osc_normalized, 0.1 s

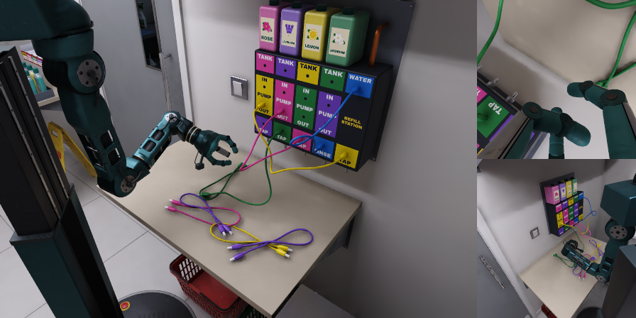R 464 167 1050, 75 9 -66, -32 91 -25, 37, tips 0 30 106, 22 13 152, -22 13 152. Base. Camera 338 -815 1713, 12 82 -56, 99 -16 -2

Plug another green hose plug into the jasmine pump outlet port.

[-0.084, 0.013, -0.055, -0.014, 0.205, 0.078, 0.49, 0.000, 0.000, 0.000, 0.000, 0.000, 0.000, 0.000, 0.000, 0.000, 0.000, 0.000, 0.000]
